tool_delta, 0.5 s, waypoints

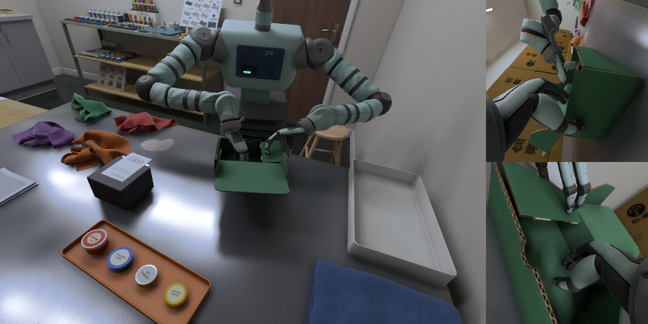R 21 494 657, 0 100 0, 45 0 -89, 25, tips 13 21 105, 18 59 106, 3 59 105. L 140 441 643, -32 75 -58, 92 39 -1, 49, tips 13 -9 105, 17 -72 106, 4 -70 105. Base. Camera 509, 4 59 80, 100 -7 0

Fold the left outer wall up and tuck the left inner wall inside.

R499500513500499500503t496498500i500502501m500500501 L499502504498499501497t500496500i501499499m500503500
